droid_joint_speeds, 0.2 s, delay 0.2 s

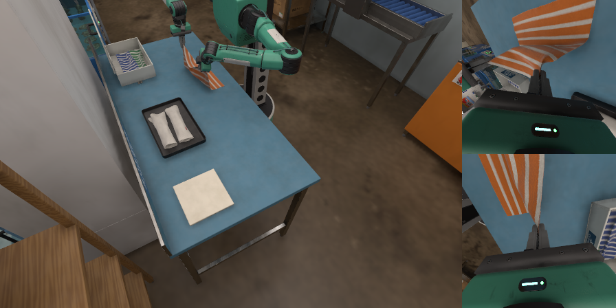R joints 111 17 -99 114 -76 80 4, 445 18 157, 5 -1 -100, 100 0 5, 2. L joints 102 82 -101 127 120 -59 -160, 440 262 150, 9 -65 -76, 32 74 -60, 3. Torso joints 535. Base. Camera 865 1416 967, -28 -53 -80, -88 48 -1

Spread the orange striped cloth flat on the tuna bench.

[-0.15, -0.02, -0.11, -0.20, -0.14, -0.06, -0.17, 0.98, -0.14, -0.21, -0.05, -0.24, -0.03, 0.06, 0.07, 0.95, 0.000, 0.000, 0.000, 0.00]
